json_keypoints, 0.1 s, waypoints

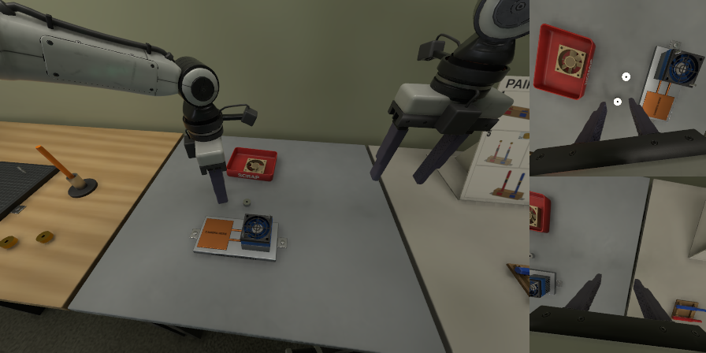R 409 -292 148, 0 0 -100, -18 -98 0, 74. L 483 80 49, 0 0 -100, -98 -20 0, 51. Base. Head -4 46. Camera 150 -6 429, 69 -5 -72, -7 -100 0
{"right": {"points": [409.2, -291.9, 267.6, 417.7, -245.4, 147.8, 400.8, -337.6, 147.5]}, "left": {"points": [482.4, 79.7, 169.4, 447.8, 72.7, 49.4, 517.3, 86.5, 49.4]}, "base": [0.0, 0.0, 0.000], "head": [-0.075, 0.801]}

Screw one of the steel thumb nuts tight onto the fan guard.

{"right": {"points": [409.2, -292.3, 267.3, 418.2, -245.4, 147.7, 400.5, -337.5, 147.0]}, "left": {"points": [482.2, 80.2, 156.0, 456.0, 74.8, 35.9, 508.9, 84.6, 36.0]}, "base": [0.5, 0.3, 0.001], "head": [-0.070, 0.800]}
